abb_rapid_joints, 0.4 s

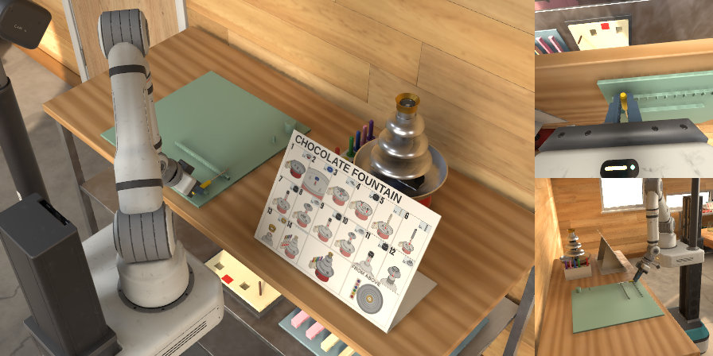R joints -52 41 141 50 -36 3, 382 252 27, 58 1 -82, 0 100 1, 11. Torso joints 532. Base. Camera -453 -906 1384, 50 53 -68, 71 -71 -3
MoveAbsJ [-52.4,40.7,141.0,49.6,-36.4,3.1], vmax, fine, tool0;
g_MoveTo 10.9;
Set_torso [531.6];
Set_base [0.0,0.0,0.0];

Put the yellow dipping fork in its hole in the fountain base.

MoveAbsJ [-52.1,38.9,141.3,50.9,-34.9,1.1], vmax, fine, tool0;
g_MoveTo 0.0;
